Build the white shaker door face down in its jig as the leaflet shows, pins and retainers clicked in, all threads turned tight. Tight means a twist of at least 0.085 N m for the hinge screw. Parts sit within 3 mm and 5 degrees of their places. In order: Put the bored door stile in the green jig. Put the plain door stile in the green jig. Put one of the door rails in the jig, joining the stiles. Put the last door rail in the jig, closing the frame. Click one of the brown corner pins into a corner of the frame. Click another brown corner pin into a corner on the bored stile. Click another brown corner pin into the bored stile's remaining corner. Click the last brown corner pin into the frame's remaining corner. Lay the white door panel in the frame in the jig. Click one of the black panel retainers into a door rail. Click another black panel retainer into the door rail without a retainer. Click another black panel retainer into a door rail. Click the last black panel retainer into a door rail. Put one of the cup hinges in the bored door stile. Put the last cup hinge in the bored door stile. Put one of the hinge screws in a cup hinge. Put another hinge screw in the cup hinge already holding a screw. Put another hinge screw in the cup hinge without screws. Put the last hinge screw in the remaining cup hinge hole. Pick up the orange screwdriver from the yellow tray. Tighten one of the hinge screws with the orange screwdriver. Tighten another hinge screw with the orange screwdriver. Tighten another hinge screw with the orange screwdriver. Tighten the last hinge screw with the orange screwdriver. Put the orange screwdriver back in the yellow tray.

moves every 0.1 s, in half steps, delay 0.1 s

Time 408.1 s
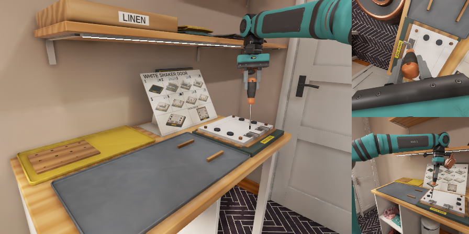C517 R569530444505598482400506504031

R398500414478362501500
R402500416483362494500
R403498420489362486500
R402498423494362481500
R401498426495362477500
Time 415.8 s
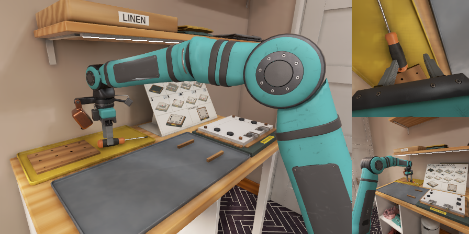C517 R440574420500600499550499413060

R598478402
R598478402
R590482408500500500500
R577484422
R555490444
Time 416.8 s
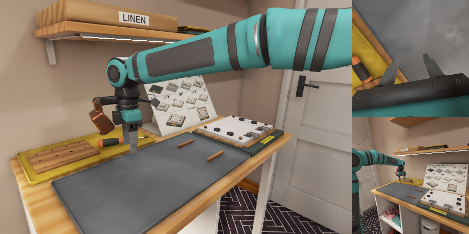C517 R464569396500600500550500413060

hold
hold
hold
hold
hold
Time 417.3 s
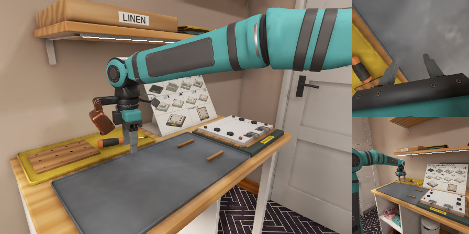C517 R464569396500600499550499413060

hold
hold
hold
hold
hold
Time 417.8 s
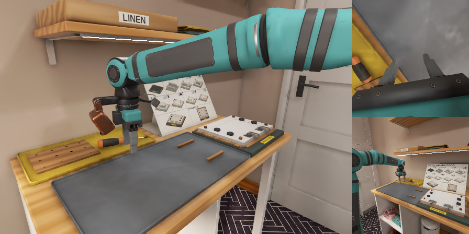C517 R464569396500600499550499413060

done
